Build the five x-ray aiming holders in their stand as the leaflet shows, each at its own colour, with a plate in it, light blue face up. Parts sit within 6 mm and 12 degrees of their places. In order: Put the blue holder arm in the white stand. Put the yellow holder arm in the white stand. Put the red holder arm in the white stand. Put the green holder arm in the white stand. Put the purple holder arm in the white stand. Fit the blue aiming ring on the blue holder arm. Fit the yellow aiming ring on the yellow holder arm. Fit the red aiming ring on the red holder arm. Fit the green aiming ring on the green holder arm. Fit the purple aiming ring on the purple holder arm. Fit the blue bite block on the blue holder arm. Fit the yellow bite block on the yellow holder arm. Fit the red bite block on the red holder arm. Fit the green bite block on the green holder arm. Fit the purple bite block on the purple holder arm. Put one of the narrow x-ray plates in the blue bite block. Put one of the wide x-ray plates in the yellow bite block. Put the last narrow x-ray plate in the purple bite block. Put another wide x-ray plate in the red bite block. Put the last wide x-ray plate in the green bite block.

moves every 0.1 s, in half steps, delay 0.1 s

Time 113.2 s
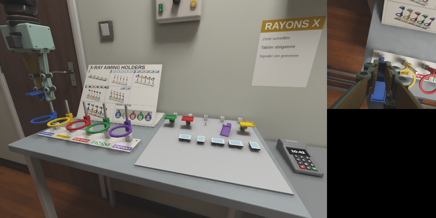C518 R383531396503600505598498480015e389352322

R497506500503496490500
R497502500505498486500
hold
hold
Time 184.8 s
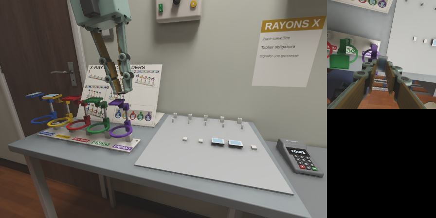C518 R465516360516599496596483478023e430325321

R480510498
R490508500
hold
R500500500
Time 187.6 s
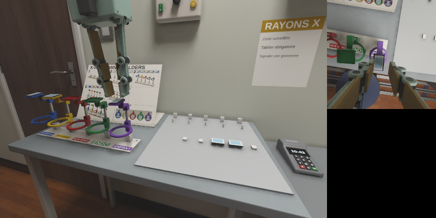C518 R471514356505600504593497463047e436323313

R596494506501556504500
R606518506500558503500
R607538508500558500500
R605544505500556500500
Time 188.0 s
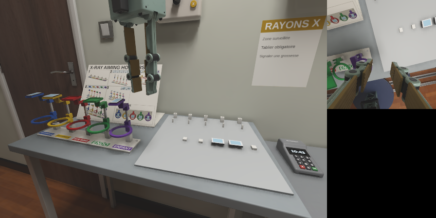C518 R491517357502600503572501430047e451329314

R601548506500552500500
R602552507499552498500
R602552504499550496500
R601552506499548496500
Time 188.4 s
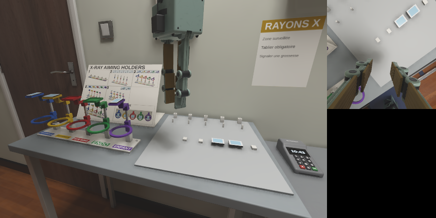C518 R513528359500600502539502408047e470340320

R599554504500546497500
R599554504500544497500
R601554506499544496500
R596554506499540496500
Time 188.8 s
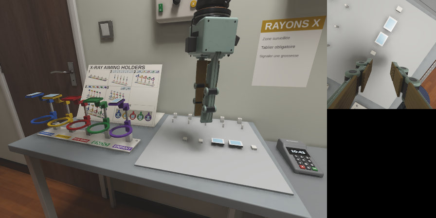C518 R537541360498600500501501400047e487353323

R588552505499536496500
R579546504501532494500
R564538504501524494500
R550530502501518494500
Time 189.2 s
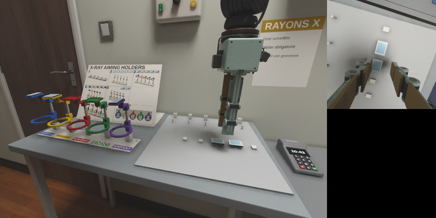C518 R552549360498600500481500402047e500365325

R535520503501514494500
R521514501499508496500
hold
R500504500500500497500
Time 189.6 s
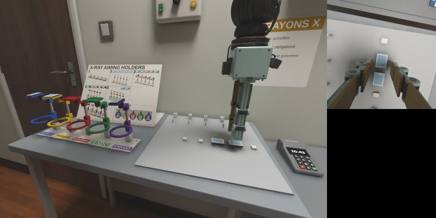C518 R557552361499600500474499403047e503369326

R500500500
hold
R500500500
hold
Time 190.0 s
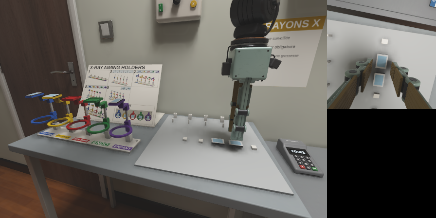C518 R557552361500600500474500403047e503369326

R500508500
R500520500500502500500
R498528501
R498528501
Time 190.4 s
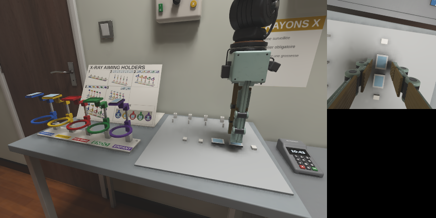C518 R557557361500600500473500404047e504371327

R500522500
R500516500
R500510500
hold
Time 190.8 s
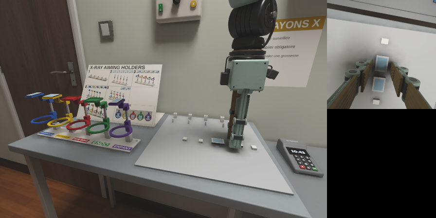C518 R557560361500600500473500404047e506374328

hold
R500500500500500500460
R500500500500500500460
R500500500500500500460
R500500500500500500460
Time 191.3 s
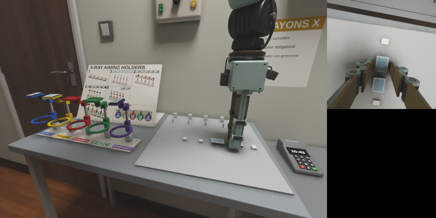C518 R557560361500600500473500404034e506374328

hold
hold
hold
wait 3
R497488500
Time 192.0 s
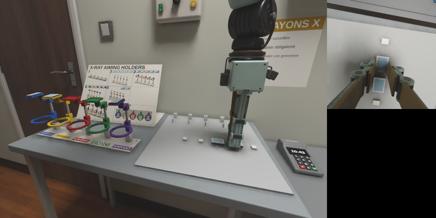C518 R557560361500600500473500404030e506374328

R494474499
R481468502
R462468504
R436458506499500498500
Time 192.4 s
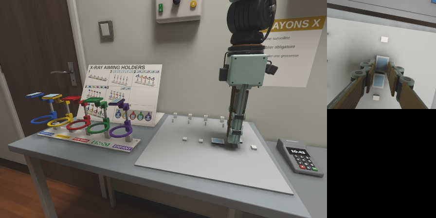C518 R554555361501600500473500404030e501368327

R416448509499498498500
R405446511497498500500
R403448509496498501500
R403450509
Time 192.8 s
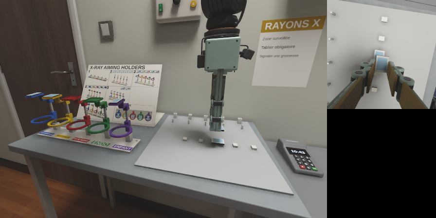C518 R535544363504600500474501403030e485354328

R402450508497498502500
R401450509
R402450510497500502500
R405450511496500501500
